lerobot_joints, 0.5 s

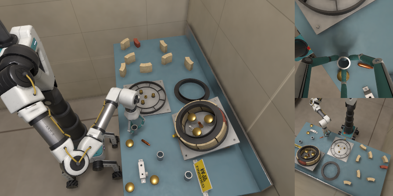R joints 28 43 -52 121 48 -100 119, 437 -194 65, 0 0 -100, 50 -87 0, 33, tips 0 -23 199, 19 11 200, -20 12 199. Torso joints 485. Base. Camera 448 -791 1086, 8 62 -78, 98 -18 -4
{"j1.pos": 27.6, "j2.pos": 43.3, "j3.pos": -52.2, "j4.pos": 121.2, "j5.pos": 48.1, "j6.pos": -99.5, "j7.pos": 119.4, "grip.pos": 19, "thumb_x.pos": 0.0, "thumb_y.pos": -22.8, "thumb_z.pos": 199.3, "index_x.pos": 19.0, "index_y.pos": 11.3, "index_z.pos": 199.5, "middle_x.pos": -20.2, "middle_y.pos": 11.9, "middle_z.pos": 199.1, "t1.pos": 484.9, "forward.pos": 0.0, "left.pos": 0.0, "turn_left.pos": 0.0}

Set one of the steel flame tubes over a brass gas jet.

{"j1.pos": 44.5, "j2.pos": 33.3, "j3.pos": -64.2, "j4.pos": 118.2, "j5.pos": 55.4, "j6.pos": -104.2, "j7.pos": 132.6, "grip.pos": 10, "thumb_x.pos": 0.0, "thumb_y.pos": -9.8, "thumb_z.pos": 195.2, "index_x.pos": 2.5, "index_y.pos": 0.8, "index_z.pos": 194.0, "middle_x.pos": -4.2, "middle_y.pos": 2.9, "middle_z.pos": 194.1, "t1.pos": 485.4, "forward.pos": 0.0, "left.pos": 0.0, "turn_left.pos": 0.0}
